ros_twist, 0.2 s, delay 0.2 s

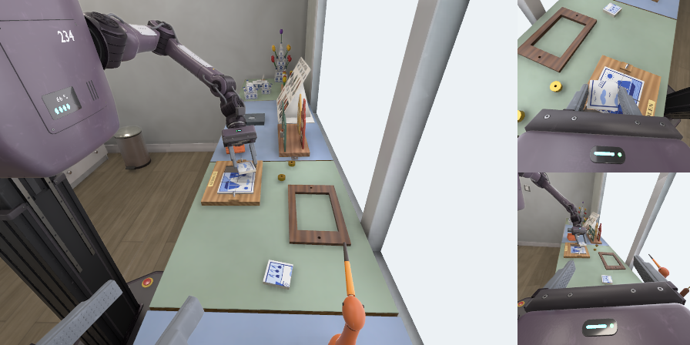R 364 -301 249, 33 94 -7, 91 -30 29, 110. L 398 258 77, 23 -68 -70, -95 -32 0, 56. Base. Camera 494 -423 482, -6 84 -54, 100 5 -4

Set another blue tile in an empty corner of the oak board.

right_twist: {linear: {x: 0.001, y: 0.002, z: 0.000}, angular: {x: 0.00, y: 0.00, z: 0.00}}
right_gripper: {position: 0.110}
left_twist: {linear: {x: 0.000, y: 0.104, z: -0.058}, angular: {x: -0.01, y: 0.00, z: -0.57}}
left_gripper: {position: 0.049}
cmd_vel: {linear: {x: 0.000, y: 0.000}, angular: {z: 0.00}}
